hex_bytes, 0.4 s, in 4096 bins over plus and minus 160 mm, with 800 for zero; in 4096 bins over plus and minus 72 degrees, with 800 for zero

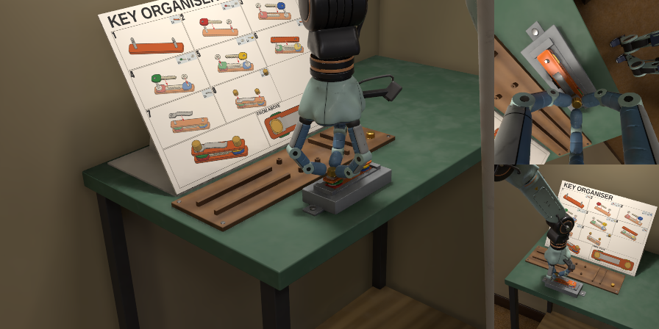R 97 449 911, 0 100 1, -32 1 -95, 17, tips 0 -17 132, 14 9 132, -15 8 132. Base. Camera 495, -3 43 90, 100 6 0

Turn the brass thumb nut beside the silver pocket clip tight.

7FF8017FF801809681FC380085A7E078F7C17CB86B7CA7D6800800800
